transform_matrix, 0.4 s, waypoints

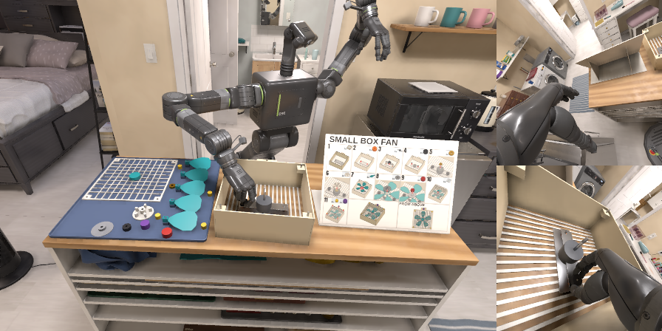R 481 -398 37, 0 0 -100, 90 43 0, 19, tips 15 29 124, 24 64 125, 7 64 126, -10 41 60, -22 40 55. L 261 239 442, 0 0 -100, -100 0 0, 96, tips 15 12 123, 21 -106 124, 4 -106 125, -13 -107 122, -28 -104 102. Base. Camera 1128 -680 640, -76 35 -55, 40 92 3
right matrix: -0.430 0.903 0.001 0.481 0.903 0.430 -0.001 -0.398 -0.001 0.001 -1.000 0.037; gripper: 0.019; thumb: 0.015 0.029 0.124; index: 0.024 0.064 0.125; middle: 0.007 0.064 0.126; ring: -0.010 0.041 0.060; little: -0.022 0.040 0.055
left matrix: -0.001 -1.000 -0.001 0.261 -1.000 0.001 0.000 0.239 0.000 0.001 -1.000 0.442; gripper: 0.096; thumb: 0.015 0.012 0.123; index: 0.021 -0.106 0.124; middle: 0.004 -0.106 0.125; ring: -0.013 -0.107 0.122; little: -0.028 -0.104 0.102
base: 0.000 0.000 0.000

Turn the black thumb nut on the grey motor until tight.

right matrix: 0.247 0.969 -0.002 0.481 0.969 -0.247 -0.001 -0.399 -0.001 -0.002 -1.000 0.037; gripper: 0.004; thumb: 0.016 0.035 0.123; index: 0.024 0.060 0.124; middle: 0.006 0.060 0.124; ring: -0.010 0.042 0.058; little: -0.022 0.041 0.053
left matrix: -0.001 -1.000 -0.001 0.262 -1.000 0.001 -0.003 0.238 0.003 0.001 -1.000 0.442
